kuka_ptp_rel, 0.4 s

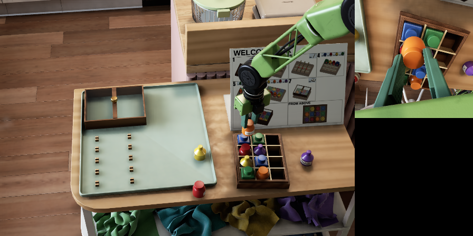R joints 8 29 119 0 32 20, 714 -92 126, 0 0 -100, -47 -88 0, 30. Torso joints 629. Base. Camera 253 1066 1436, 38 -58 -72, -84 -54 0

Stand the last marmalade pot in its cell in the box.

PTP_REL {A1 2.38, A2 -3.19, A3 9.43, A4 -0.07, A5 -6.19, A6 -2.30}
GRIP(0.0)
